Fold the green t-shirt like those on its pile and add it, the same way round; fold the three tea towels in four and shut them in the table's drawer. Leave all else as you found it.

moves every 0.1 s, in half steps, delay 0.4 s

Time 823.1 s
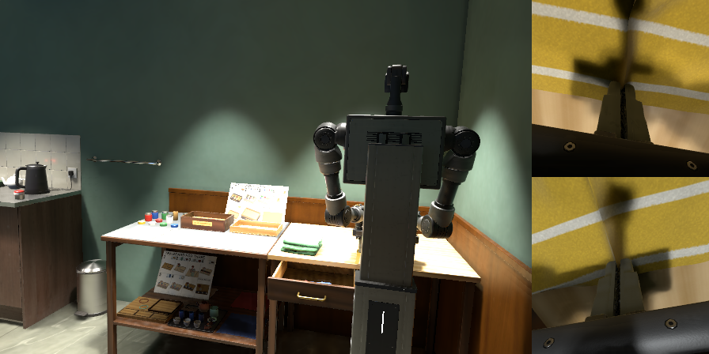C506 R687649710497600503532498595003e686589634 L632649729503600501467502406003e586587665

R493444514512496497500 L494446508512498497500
R492444519512498497500 L491444513513498495500
R491446519512498497500 L489446515511498495500
R491446519512496499500 L488446516511498495500
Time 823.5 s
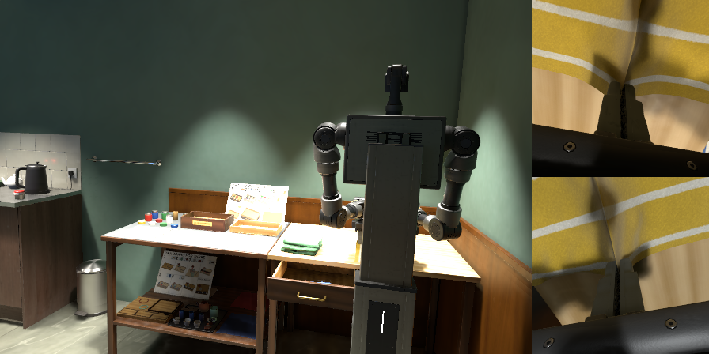C506 R686637712501599512531488594003e694590631 L631637730506599510469512406003e580589664

R491446521514496498500e531488523 L489446515511498495500
R493446522512498497500e530486527 L490446517512498497500
R495454530510498497500e516488531 L493454527510498497500
R497464542508496500500e496490532 L495464536508498498500
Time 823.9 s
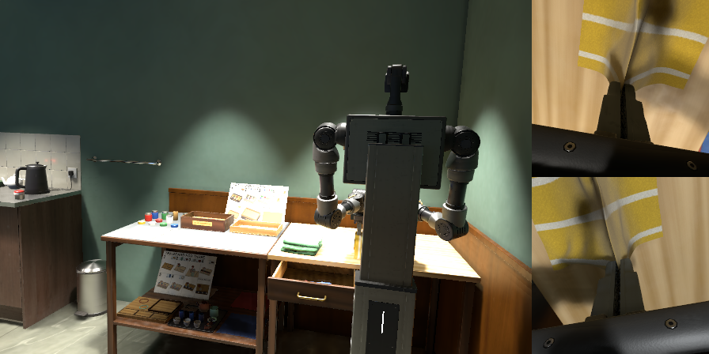C506 R684625715503598520529480594003e701588634 L629625732509598519471521407003e575589665

R499470550508496500500 L497472544507496496500
R500470554 L498472548507496496500
R500472554506498498500 L498472548506498498500
R499474550508496500500 L498474546506498498500
